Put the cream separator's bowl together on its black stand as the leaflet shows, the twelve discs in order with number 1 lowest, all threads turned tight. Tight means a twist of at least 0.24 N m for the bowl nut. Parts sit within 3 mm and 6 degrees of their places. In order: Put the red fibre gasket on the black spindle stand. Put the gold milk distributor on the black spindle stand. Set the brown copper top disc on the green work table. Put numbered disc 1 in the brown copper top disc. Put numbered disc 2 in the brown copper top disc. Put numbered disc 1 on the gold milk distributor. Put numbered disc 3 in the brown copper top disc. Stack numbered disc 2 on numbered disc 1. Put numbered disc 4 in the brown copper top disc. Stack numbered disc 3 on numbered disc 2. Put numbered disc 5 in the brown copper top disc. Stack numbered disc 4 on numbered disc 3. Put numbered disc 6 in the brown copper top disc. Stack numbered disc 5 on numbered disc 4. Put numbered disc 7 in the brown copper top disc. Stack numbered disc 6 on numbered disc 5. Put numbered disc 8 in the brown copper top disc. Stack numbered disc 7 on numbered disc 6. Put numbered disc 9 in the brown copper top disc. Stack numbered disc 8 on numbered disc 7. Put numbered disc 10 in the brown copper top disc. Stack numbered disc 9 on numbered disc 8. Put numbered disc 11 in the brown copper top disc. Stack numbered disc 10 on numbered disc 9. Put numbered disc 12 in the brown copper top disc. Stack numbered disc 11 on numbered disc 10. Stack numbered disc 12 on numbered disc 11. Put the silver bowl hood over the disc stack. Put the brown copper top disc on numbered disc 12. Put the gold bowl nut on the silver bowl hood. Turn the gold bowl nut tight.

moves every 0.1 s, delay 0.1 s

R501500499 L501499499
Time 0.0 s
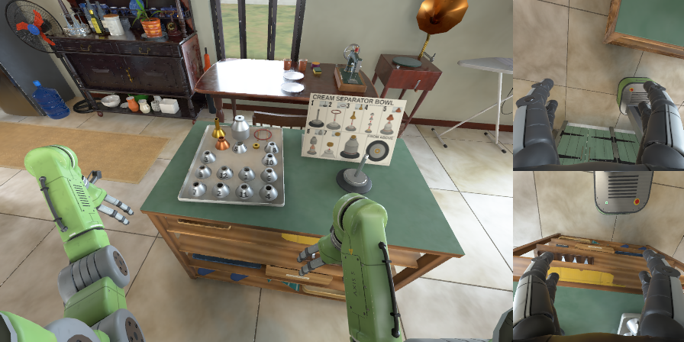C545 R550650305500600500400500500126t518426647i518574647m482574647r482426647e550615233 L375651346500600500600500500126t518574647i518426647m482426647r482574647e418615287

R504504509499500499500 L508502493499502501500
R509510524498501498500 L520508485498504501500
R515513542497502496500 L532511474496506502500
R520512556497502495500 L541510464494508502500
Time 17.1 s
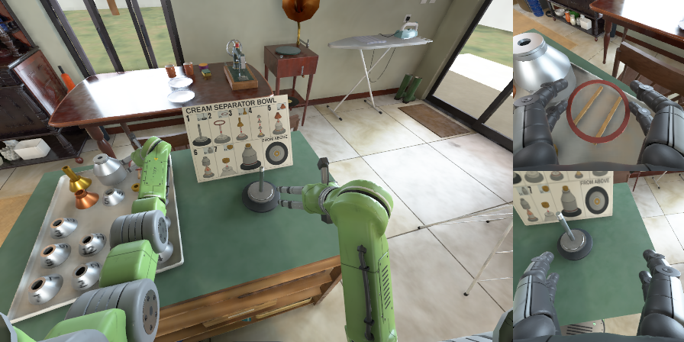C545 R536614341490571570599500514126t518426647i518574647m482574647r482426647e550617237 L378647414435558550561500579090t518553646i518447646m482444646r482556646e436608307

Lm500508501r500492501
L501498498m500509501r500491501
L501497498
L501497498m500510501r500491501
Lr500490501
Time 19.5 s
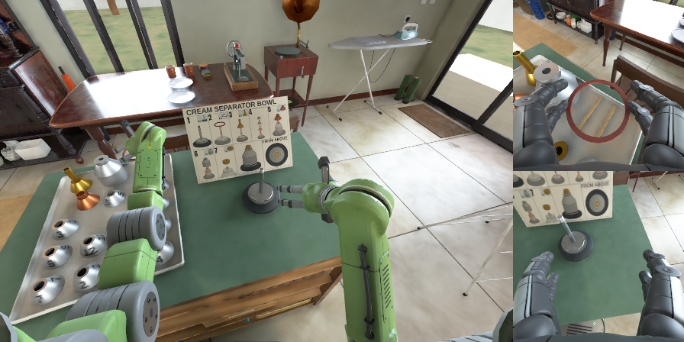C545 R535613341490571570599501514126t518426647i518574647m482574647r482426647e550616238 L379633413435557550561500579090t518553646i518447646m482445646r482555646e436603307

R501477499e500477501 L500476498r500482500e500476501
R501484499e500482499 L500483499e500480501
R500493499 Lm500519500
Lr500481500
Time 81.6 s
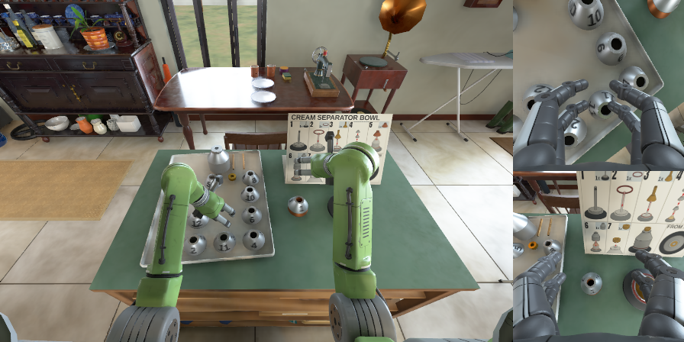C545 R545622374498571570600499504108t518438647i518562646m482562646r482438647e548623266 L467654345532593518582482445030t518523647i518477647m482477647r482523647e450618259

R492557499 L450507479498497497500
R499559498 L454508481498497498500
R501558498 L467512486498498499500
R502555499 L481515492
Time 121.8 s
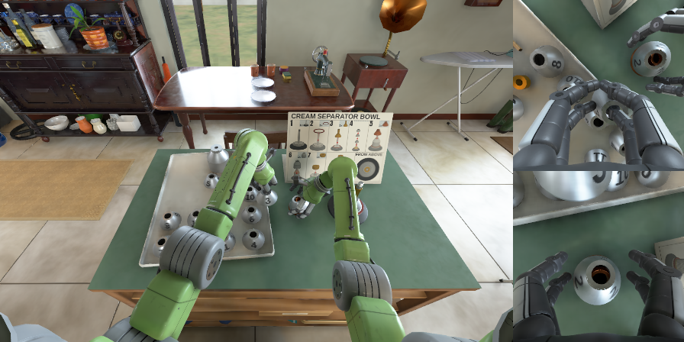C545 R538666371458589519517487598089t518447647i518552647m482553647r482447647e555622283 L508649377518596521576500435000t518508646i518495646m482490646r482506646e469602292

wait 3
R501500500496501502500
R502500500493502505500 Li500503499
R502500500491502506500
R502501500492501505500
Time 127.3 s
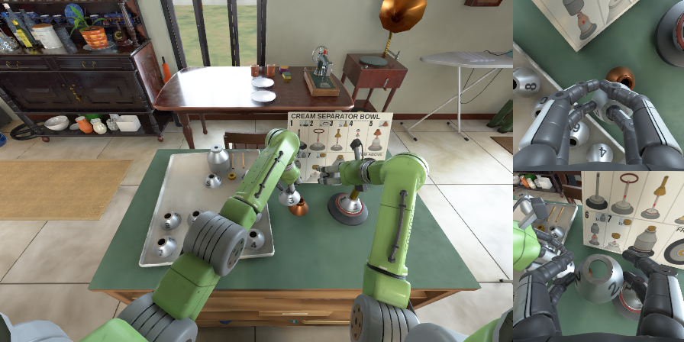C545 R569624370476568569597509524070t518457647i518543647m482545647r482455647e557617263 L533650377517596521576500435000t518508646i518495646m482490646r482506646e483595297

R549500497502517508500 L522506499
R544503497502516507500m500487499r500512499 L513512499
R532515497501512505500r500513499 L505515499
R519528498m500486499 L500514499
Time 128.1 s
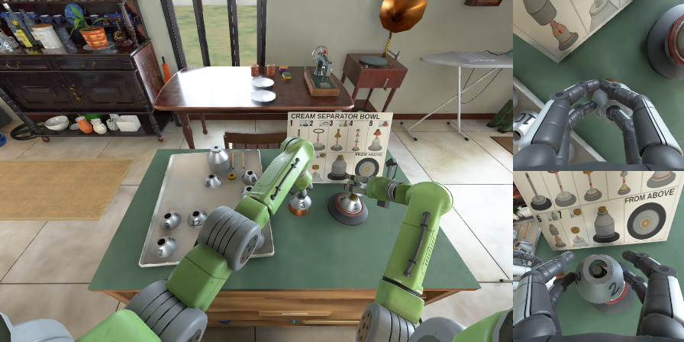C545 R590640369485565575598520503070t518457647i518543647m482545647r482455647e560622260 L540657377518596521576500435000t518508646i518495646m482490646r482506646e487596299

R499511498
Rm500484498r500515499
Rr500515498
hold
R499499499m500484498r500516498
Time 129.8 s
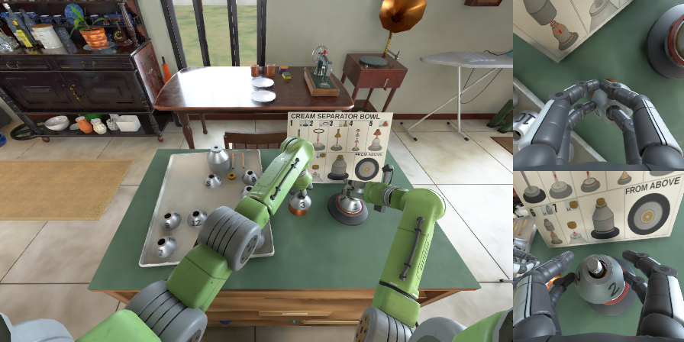C545 R590643369485564575598519502070t518457647i518543647m482544646r482455646e559623259 L540657377518596521576500435000t518508646i518495646m482490646r482506646e487596299

R499501500503501500500m500480498 L499500498t500507500i500493500m500495500r500506500
R499503500e499502498 Lt500514500i500484501m500489501r500514501e501505501
R499503499502500500500r500521498e500502498 L499501498t500515500i500482501m500488501r500515501
R498502499e500502499 Lt500510500r500514500
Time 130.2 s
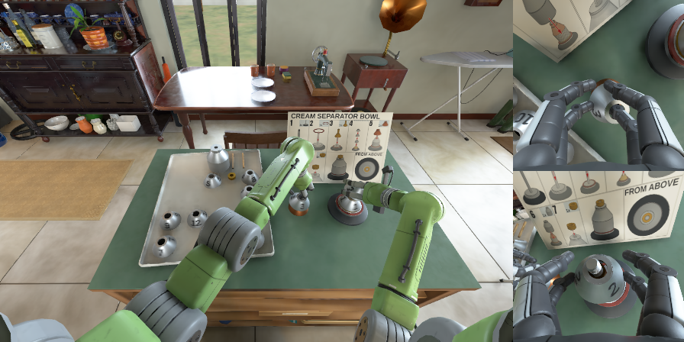C545 R590644370486562577598519502070t518457647i518543647m482544646r482455646e559623258 L540657377518596521576500435026t518522646i518480647m482480646r482519646e487597299

R497501499m500479498e500501499 L499500499t500504500i500494500r500507500
R497501499r500522498e500501501 Lr500502500
R497501499
R497502499 L500495496t500499500
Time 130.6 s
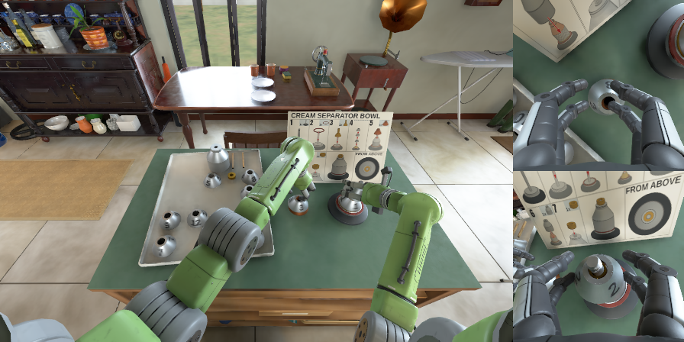C545 R589644370486562577598519502070t518457647i518543647m482545646r482456647e558624257 L540656377518596521576500435032t518524646i518476647m482477646r482524646e487597299

R498503499m500478498 L502487492i500501499
R499505498500500497500 L503480490i500501499
R500507498500500493500r500522498 L503477491i500501500
R500510499500500489500m500477497r500523497 L502482493
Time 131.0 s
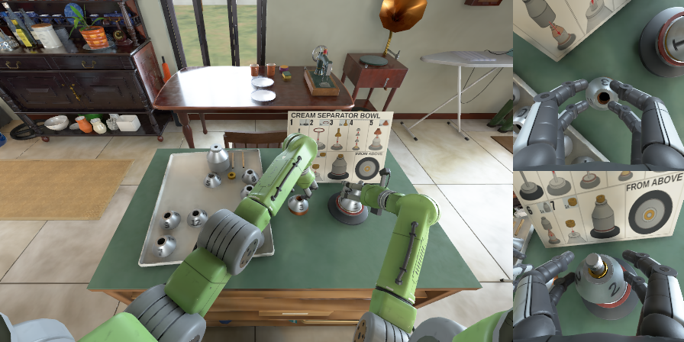C545 R589646370489563577599515502070t518457647i518543647m482545647r482456647e557625256 L542650374518596522576500435030t518523646i518477646m482477646r482523646e487595297

R500514499501500488500 L500490497
R500517500501500490500
R500521499m500476497
R499519499
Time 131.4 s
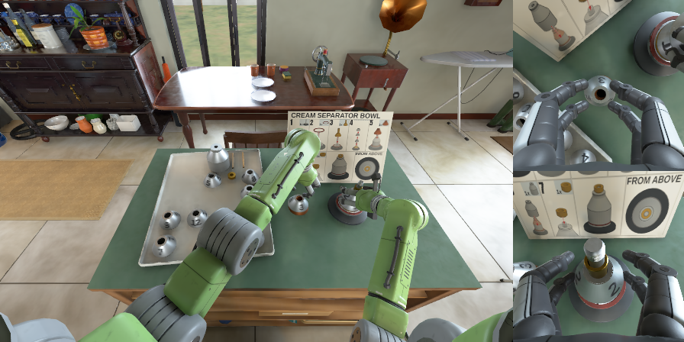C545 R590654370497563577600502503070t518457647i518543647m482545647r482456647e556628254 L542648374518596521576500435030t518523646i518477647m482477646r482523646e487594297

R500514498r500524497
R499507499 L499499498
R499503499m500475497
hold
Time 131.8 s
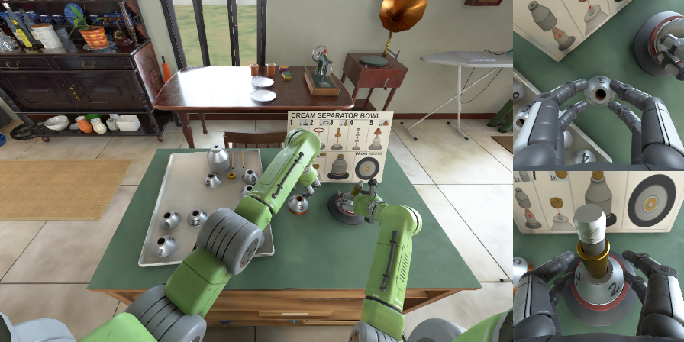C545 R590658370497563578600502502070t518457647i518543647m482544647r482456647e555629254 L542648374518596521576500435030t518523646i518477647m482477646r482523646e487594296

Rr500525496
Rm500475496
hold
Rm500474496
Rt500494500i500506500m500481498r500519498 L497495498
Rt500488500i500512500m500487500r500512500 L495487496
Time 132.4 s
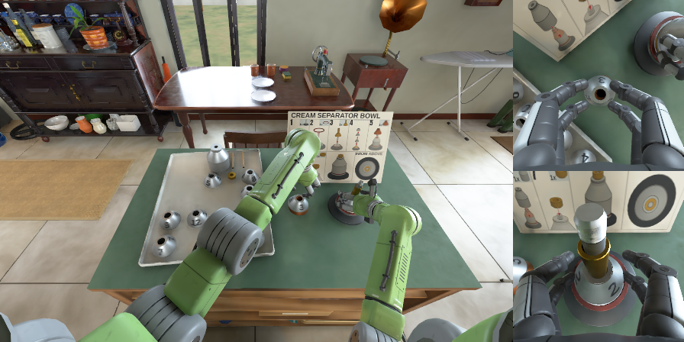C545 R590658370497563578600502502076t518454647i518546647m482544647r482455647e555629254 L541646373518596521576500435030t518523646i518477647m482477646r482523646e487594296

Rt500484499i500516499m500495502r500504501e501499501 L486486489500499498500e489508491
Rt500487499i500514499m500500502r500500502 L473495480501497495500
R499495499m500504503r500497502 L461506471501496492500
R498485499i500504500m500507501r500495501 L455510468501496492500
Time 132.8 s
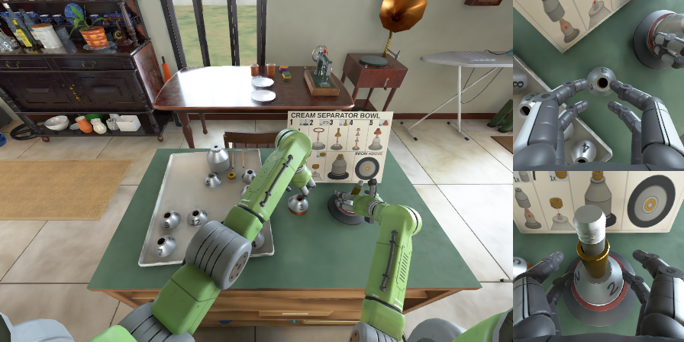C545 R590657370497563577600502502106t518439646i518561646m482546649r482452648e555628254 L532645367523594524578496438030t518523646i518477647m482477646r482523646e478602287

R498469499m500510500r500492500 L454512467500496492500
R497455499m500512498r500489498 L455512467500496492500
R493447499m500511498r500490498 L455512466500496492500
R486444500m500507498r500493498 L455512466501496492500
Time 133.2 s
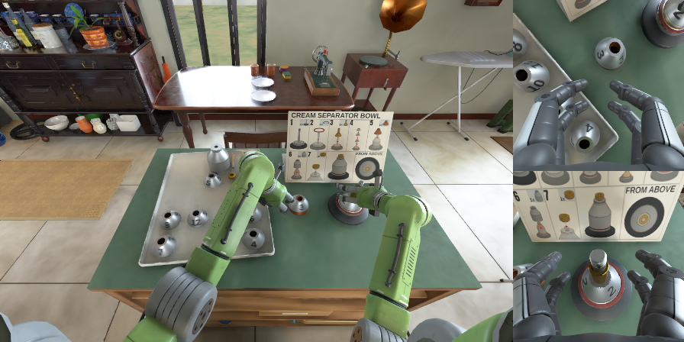C545 R589641370497563578600502502108t518438646i518562646m482558648r482442648e556624256 L515649354533591527581488442030t518523646i518477647m482477646r482523646e463612269

R476447501499500500500 L455513466501496492500
R466453502498500499500 L456513468501496492500
R457461503497499499500 L465514474500497493500
R451469504496499499500 L478517483
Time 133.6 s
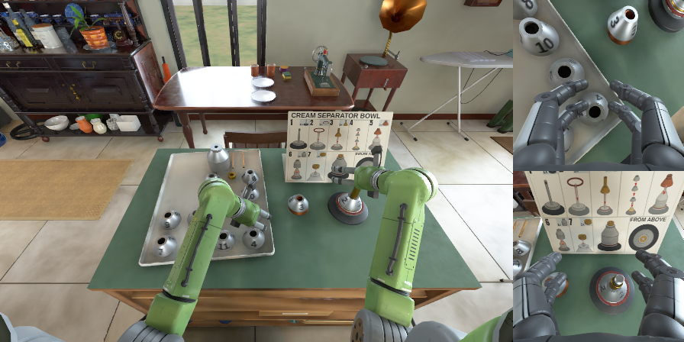C545 R576622371497565576600501502108t518438646i518562646m482562647r482438647e555617259 L498654342541586531582479446030t518523646i518477647m482477646r482523646e453617251

R447477505496499499500 L490515492
R445484505496499499500 L496509497
R445495504497499500500 L499502499
R448510503497500500500
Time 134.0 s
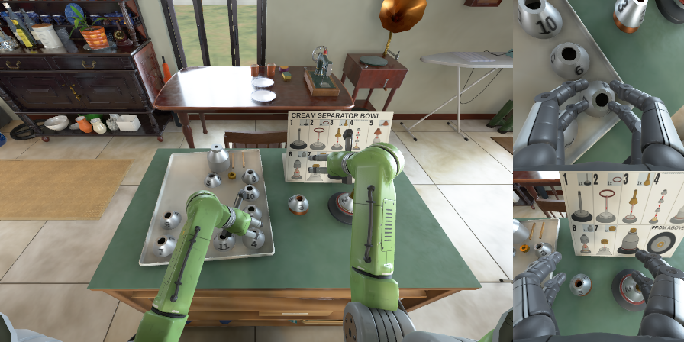C545 R554616373498569573600500503108t518438646i518562646m482562647r482438646e551613262 L496658340542586530582478447030t518523646i518477647m482477646r482523646e452618247

R458528501497500500500
R472544500
R487554500500499500500
R496557500
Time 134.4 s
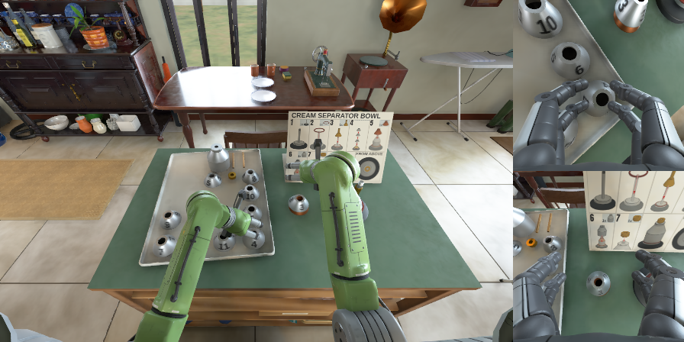C545 R542632374498571570600500503108t518438646i518562646m482562647r482438646e548618259 L496658340542586530582478447030t518523646i518477647m482477646r482523646e452618247

R500557499
R500556498
R500549498
R500536499
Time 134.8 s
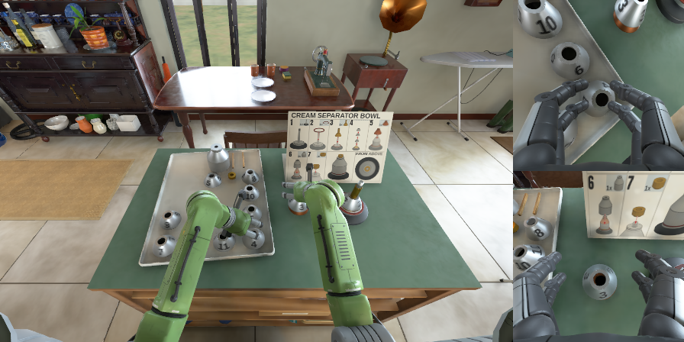C545 R541656374498571571600500503108t518438646i518562646m482562647r482438646e548625254 L496658340542586530582479447030t518523646i518477647m482477646r482523646e452618247

R501522499
hold
hold
R500499499
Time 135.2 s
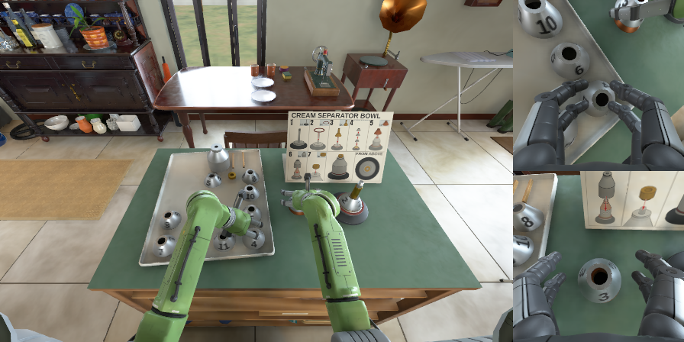C545 R542660374498571571600500503108t518438646i518562646m482562647r482438646e548626254 L496658340542586530582478447030t518523646i518477647m482477646r482523646e452618247

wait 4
R501499499 L501500499
hold
hold
hold
R500505499t500509500i500494500m500495500r500506500 L499505503t500496500i500505500m500504500r500496500
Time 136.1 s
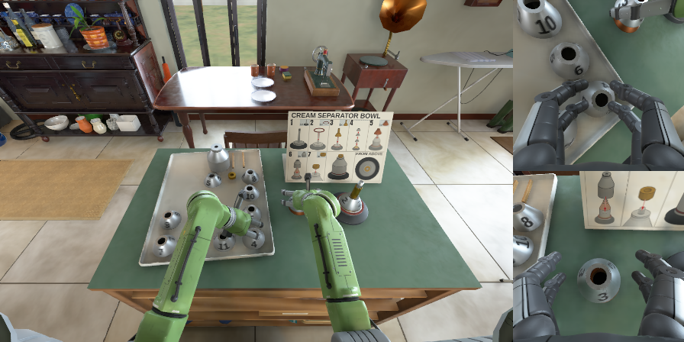C545 R542660374498571571600500503108t518438646i518562646m482562647r482438646e548626254 L496658340542586530582478447030t518523646i518477647m482477646r482523646e452618247

R501509499t500514500i500488500m500489500r500512500e500500500 L498511506e501511506
R502511499t500513500i500488500m500488500r500512500e500498499 L496515509t500496500i500505500m500504500r500496500e501513508
R502509499t500506500i500488500m500488500r500512500 L495514511t500496500i500505500m500504500r500496500
R501505498t500502500i500495500m500495500r500505500 L496509507t500496500i500505500m500504500r500496500
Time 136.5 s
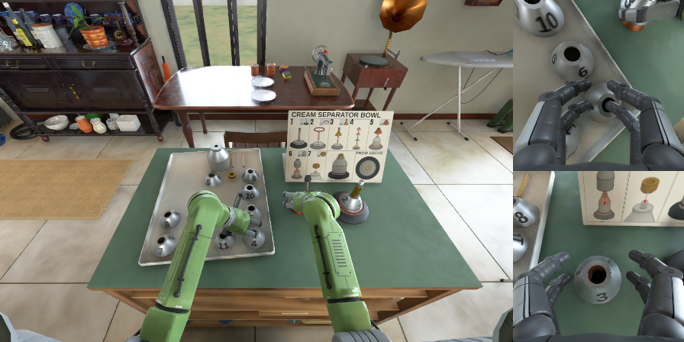C545 R542663374498570571600500503081t518452646i518549646m482549647r482451646e549625253 L495663344542586530582478447019t518518646i518483647m482482646r482519646e452621251

R500503498t500502500i500495500m500495500r500505500 Lt500496500i500505500m500504500r500496500
Rt500505500i500496500m500496500r500504500 Lt500496500i500505500m500504500r500496500
Rt500497500i500494500m500495500r500506500 Lt500496500i500505500m500504500r500496500
Rt500497500i500495500m500495500r500506500 Lt500496500i500505500m500499500r500495500
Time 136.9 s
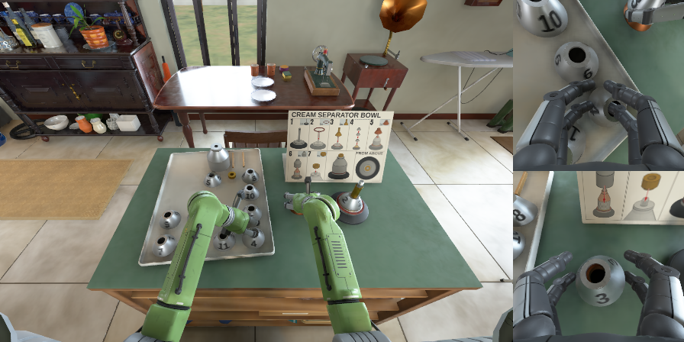C545 R543664374498571571600500503073t518455646i518544646m482544647r482457646e549626253 L494664344542586530582479447008t518513646i518489647m482485647r482515647e452622251

Rt500499500i500495500m500495500 Lt500496500i500505500m500499500r500501500
Ri500497500 Lt500496501i500505500r500501500
Rt500503500i500496500m500495500r500505500 Lt500496500i500504500
Rt500504500i500503500m500503500r500497500 Lt500495500
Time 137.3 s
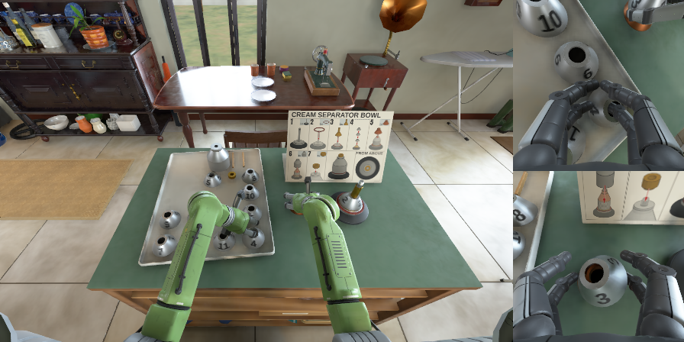C545 R542664374498571571600500503069t518454646i518539646m482540647r482460647e549626253 L494664344542586530582478447000t518508647i518494647m482484647r482515647e452622251

Rr500496500 L500499499t500498499i500504498m500504499r500495499
Rt500500501i500506500m500506500r500493500 Lt500493496i500513493m500512495r500487495
Rt500493500i500510500m500509500r500491500 Lt500498498i500506497m500505498r500494498
Rt500488500i500514500m500513500r500487500 Lt500497499i500506498m500503499r500497499
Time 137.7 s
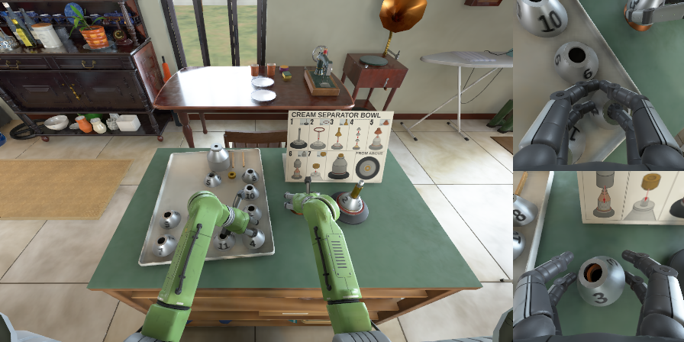C545 R542664374498571571600500503075t518454647i518545647m482545647r482454647e549626253 L494664344542586530582479447000t518507646i518495646m482490644r482508645e452622251

Rt500484500i500517500m500516500r500484500
Rt500488500m500512500
hold
Lm500501500
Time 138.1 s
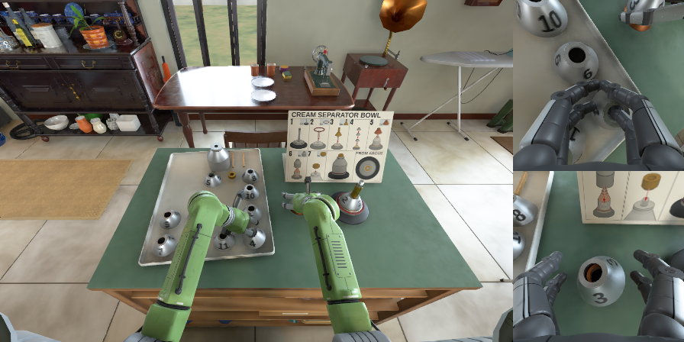C545 R542664374498571571600500503107t518438647i518561647m482561647r482439647e549626253 L494664344542586530582478447000t518508647i518495647m482490645r482509645e452622251

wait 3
Lt500497498
Li500505497
R500498499
R500493499 Lr500498500
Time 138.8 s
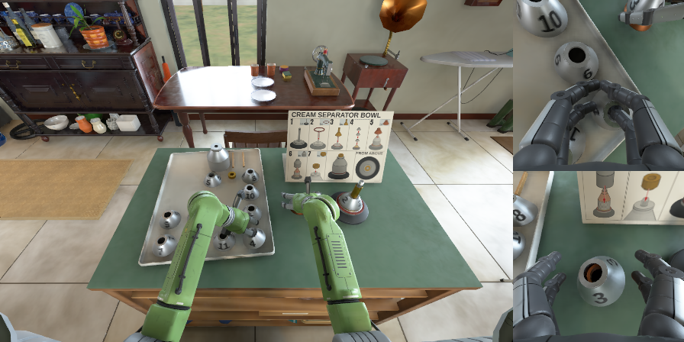C545 R542664374498571571600500503108t518438647i518562647m482561647r482438647e549626253 L494664344542586530582479447000t518508646i518495646m482490645r482509645e452622251

R499488499 L500498499i500504498
R498487499 L500493499
R497491500 L500486499
R498494500 L500477499r500499499
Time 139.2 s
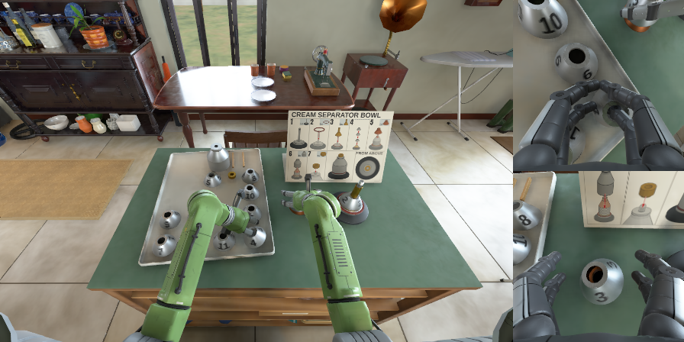C545 R542660374498570571600500504108t518438647i518562647m482561647r482438647e549624253 L494661344542586530582478447000t518508646i518495646m482490645r482508646e452621251

Re500498501 L500472499e501495505
Re500497500 L500475499t500498499e501499506
L500482500
L500490500
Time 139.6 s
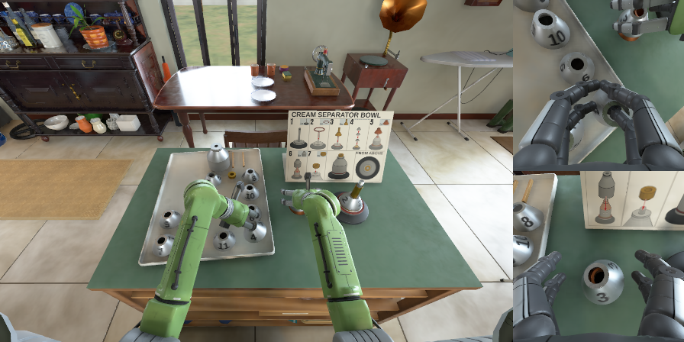C545 R542660374498571571600500503108t518438647i518562647m482561647r482438647e548623253 L494652344542586530582479447000t518508646i518495646m482490645r482508645e453619253

hold
hold
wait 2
R499505499500500498500t500507500i500495500m500496500r500505500
R498511499500500497500t500513500i500489500m500490500r500511500
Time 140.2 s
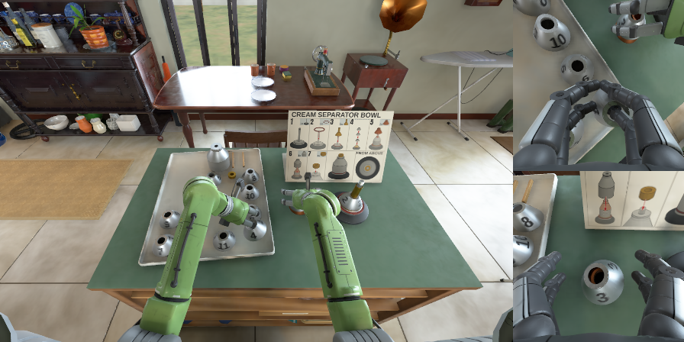C545 R542660374498571571600499503105t518439647i518561647m482561647r482439647e548624253 L494651345542586530582479447000t518508646i518495646m482490645r482508645e453619253

R498514499500500496500t500512500i500488500m500489500r500512500
R498513500501500496500i500488500m500489500r500512500
R499509499t500503500i500495500m500490500r500505500
Rt500503500i500495500m500496500r500505500
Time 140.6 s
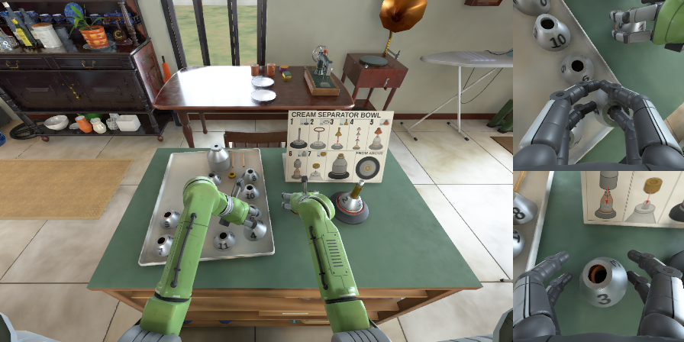C545 R541665375502570571600494503081t518451647i518548647m482549647r482452647e548625253 L494651345542586530582478447000t518508646i518495646m482490645r482508645e453619253

Rt500505500i500496500m500496500r500504500 L500499498
Rt500498500i500495500m500496500r500505500
Rt500498500i500495500m500494500r500505500
Rt500499500i500495500r500505500
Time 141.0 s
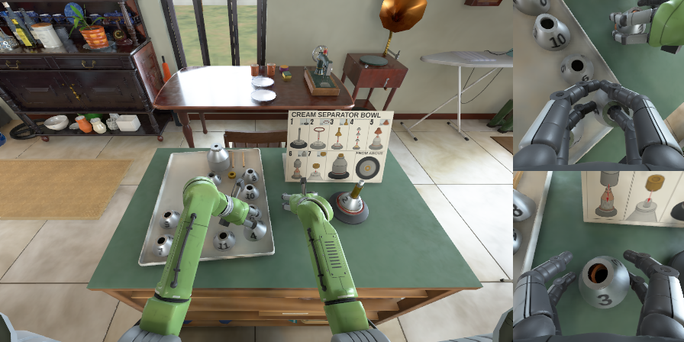C545 R541666374502570571600494503074t518453647i518543647m482544647r482457647e548625253 L494651344542586530582479447000t518508646i518495646m482490645r482508645e453619253

Rt500502500
Ri500496500m500495500r500504500
Rt500502500i500496500r500504500
Rt500500499i500507500m500506500r500493500
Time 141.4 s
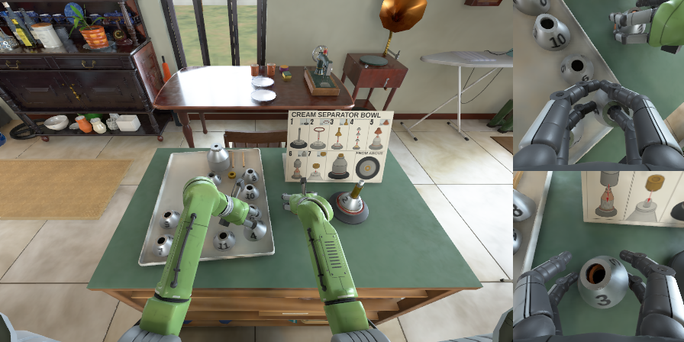C545 R541665374502570571600494503067t518454647i518537647m482541647r482460647e548625253 L494651344542586530582478447000t518508646i518495646m482490645r482508645e453619253

Rt500494500i500514500m500514499r500486500
Rt500488500i500519500m500521498r500479499
Rt500485500i500518500m500517499r500483499
Rm500509500r500491500 Li500503499
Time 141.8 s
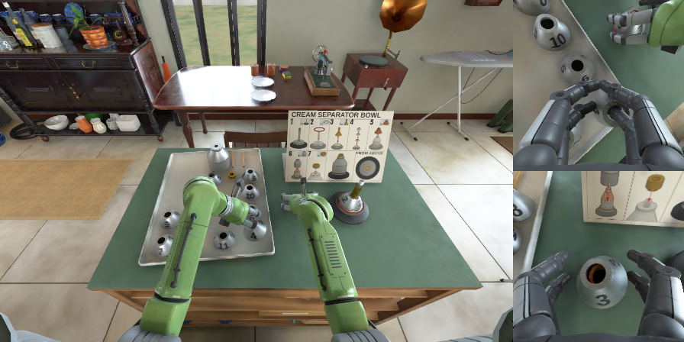C545 R541666374502570571600494503097t518443647i518556647m482559646r482441647e548625253 L494651344542586530582478447000t518508646i518495646m482490645r482508645e453619253

Rr500497500
hold
Li500504498
hold
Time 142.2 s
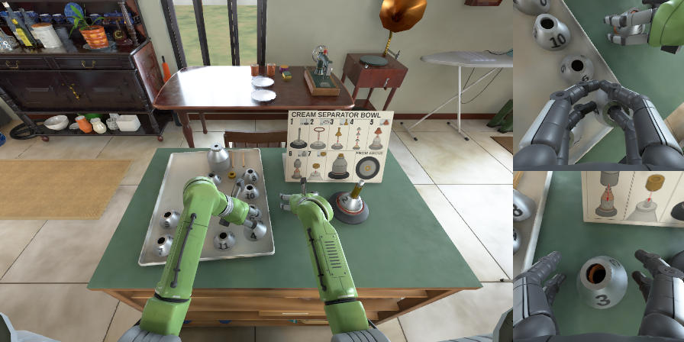C545 R541666374502570571600494503108t518438647i518562647m482562647r482438647e548625253 L494651344542586530582478447000t518508646i518495646m482490645r482508645e453619253

hold
R500497499
R500489499
R500481499500500501500
R501483499500500503500
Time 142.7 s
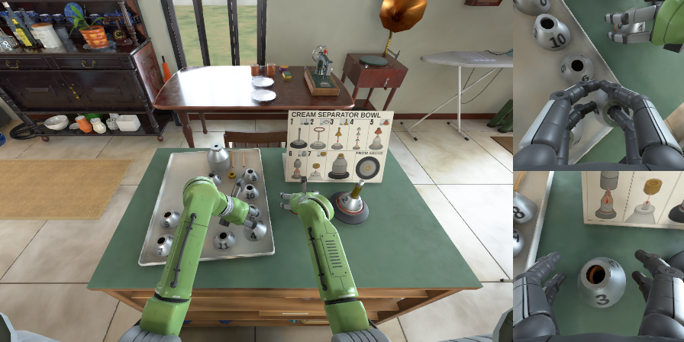C545 R541662374501570571600495503108t518438647i518562647m482562647r482438647e548624253 L494651344542586530582478447000t518508646i518495646m482490645r482508645e453619253

R503491499499500505500
R502497499499500504500
R501498499500500502500
Lt500498499
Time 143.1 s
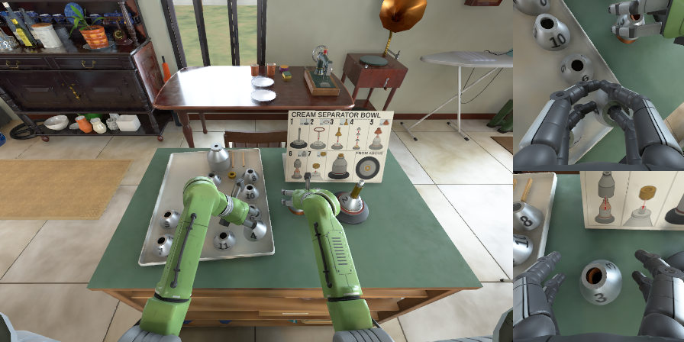C545 R542660374498571571600500503108t518438647i518562647m482562647r482438647e548623253 L494651344542586530582478447000t518508646i518495646m482490645r482508645e453619253

R500499499
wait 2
R500489499
R500478499
R500463499
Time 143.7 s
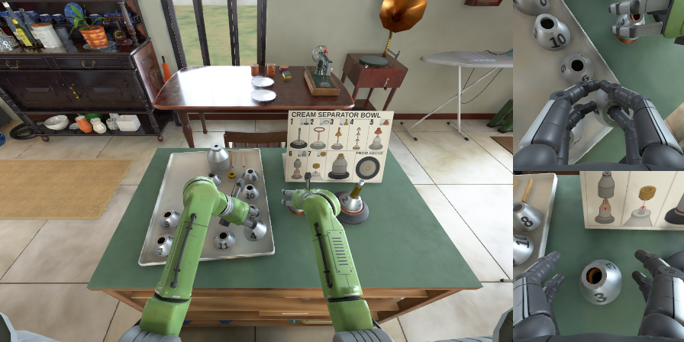C545 R542657374498570571600500503108t518438647i518562647m482562647r482438647e548622253 L494651344542586530582478447000t518508646i518495646m482490645r482508645e453619253

R500454499
R499449499500499500500
R499454499499497500500
R500471499498491499500
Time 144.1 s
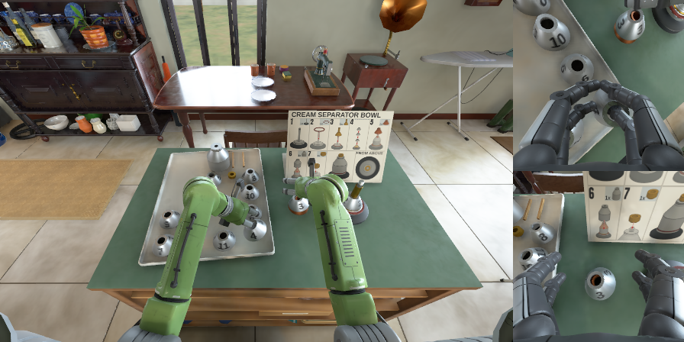C545 R542639374497570571600500504108t518438647i518562647m482562647r482438647e548617257 L494651344542586530582478447000t518508646i518495646m482490645r482508645e453619253

R500487499497485497500
R500498499497482496500
R500500499497482497500
R500502498496482497500
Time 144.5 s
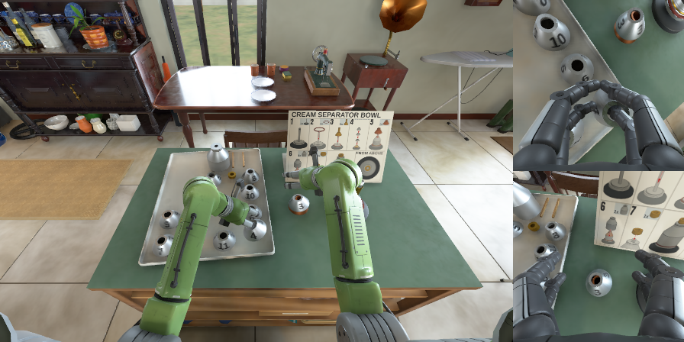C545 R541634374486573566597496525108t518438647i518562647m482562647r482438647e550614260 L494651344542586530582478447000t518508646i518495646m482490645r482508645e453619253

R499502498496482497500
R499503499496482497500 Li500503499
R499503499497482497500
R499503499497482497500
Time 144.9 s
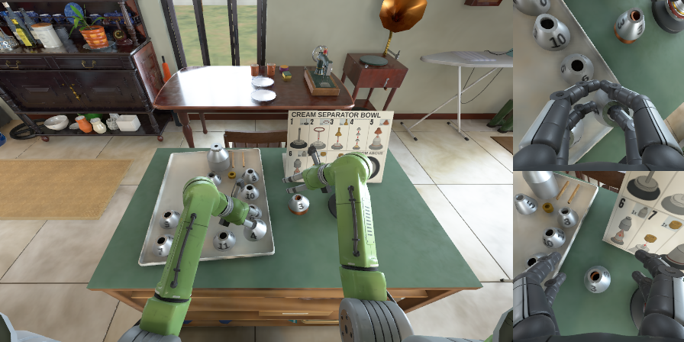C545 R541635373473578557587494549108t518438647i518562647m482562647r482438647e551612266 L494651344542586530582479447000t518508646i518495646m482490645r482508645e453619253

R500504498496482497500
R499504499496482497500
R499504499497483496500
R499504499497483496500
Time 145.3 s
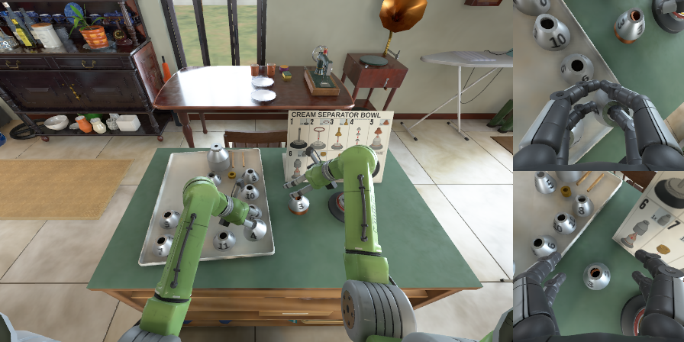C545 R540637373464582545571493570108t518438647i518562647m482562647r482438647e553609272 L494651344542586530582479447000t518508646i518495646m482490645r482508645e453619253

R499506499497484497500
R499513499497486498500
R499522498498490498500
R499532498499495499500
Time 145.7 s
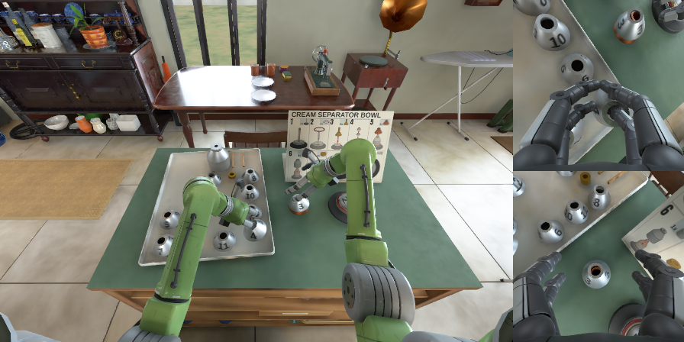C545 R540643372459585532553494584108t518438647i518562647m482562647r482438647e554608278 L494651344542586530582479447000t518508646i518495646m482490645r482508645e453619253

R499539499 Li500504498
R500536499
R500526499
R500513499
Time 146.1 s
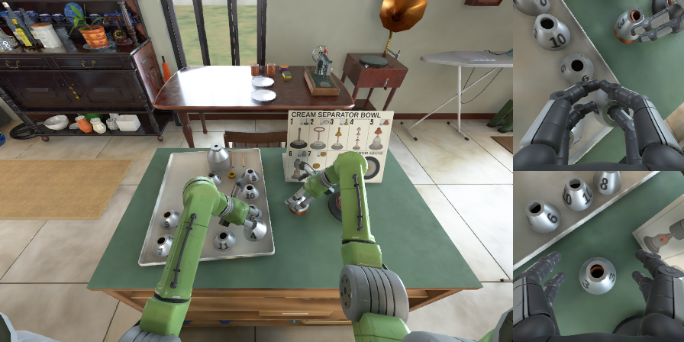C545 R539656373458585531552494585108t518438647i518562647m482562647r482438647e554613277 L494651344542586530582479447000t518508646i518495646m482490645r482508645e453619253

R500504499
hold
hold
R499505498t500504500i500498500m500497500r500503500
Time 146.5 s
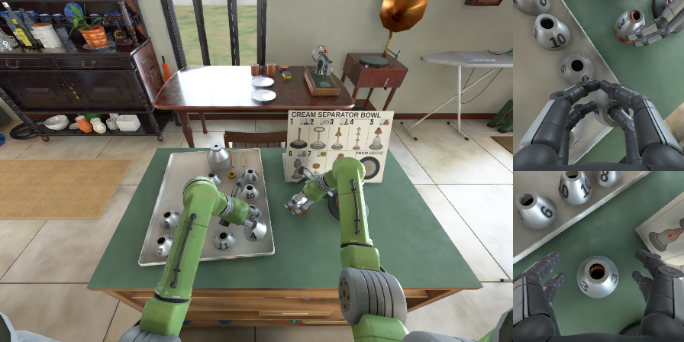C545 R539659373459585532552494585108t518438647i518562647m482562647r482438647e554614277 L494651344542586530582479447000t518508646i518495646m482490645r482508645e453619253

R499511498t500509500i500493500m500492500r500508500
R500514498500499500500t500512500i500489500m500488500r500512500
R500512500t500509500i500489500m500488500r500512500
R500508499t500506500i500489500m500488500r500512500
